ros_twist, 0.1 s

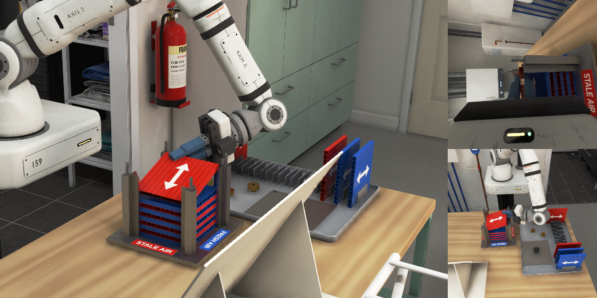R 485 24 139, -47 -84 -27, -2 32 -95, 8. Base. Camera 1181 -1059 643, -45 82 -35, 87 49 3

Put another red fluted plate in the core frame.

twist: {linear: {x: 0.001, y: -0.002, z: -0.006}, angular: {x: 0.00, y: 0.00, z: 0.00}}
gripper: {position: 0.022}
cmd_vel: {linear: {x: 0.000, y: 0.000}, angular: {z: 0.00}}
